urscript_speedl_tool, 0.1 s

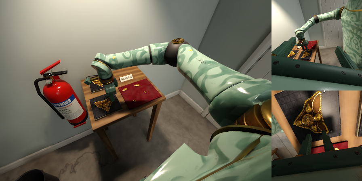R -136 446 376, 0 100 0, -42 0 91, 29. L -359 152 -9, 81 7 58, 51 41 -76, 110. Camera 1299, 0 72 69, 100 0 0

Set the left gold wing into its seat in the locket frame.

speedl(in_tool([-0.194, 0.072, -0.023, -0.01, 0.00, 0.12]), a=5) # right
rq_move(188) # right
speedl(in_tool([0.000, 0.000, 0.000, 0.00, 0.00, 0.00]), a=5) # left
rq_move(0) # left
